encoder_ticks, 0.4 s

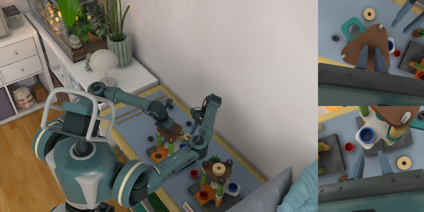R joints 89 24 -89 41 -69 111 -132, 542 -225 173, -45 23 -87, 45 89 0, 34. L joints 102 -2 -91 84 -101 83 73, 472 -123 233, 39 -10 -92, -25 -97 0, 15. Torso joints 321. Base. Camera -539 -740 1480, 61 41 -68, 53 -85 -3
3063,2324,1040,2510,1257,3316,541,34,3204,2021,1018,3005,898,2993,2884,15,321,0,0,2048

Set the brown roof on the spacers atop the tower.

3063,2324,1040,2510,1257,3316,540,34,3199,2020,1013,3006,893,2988,2887,25,321,0,0,2048
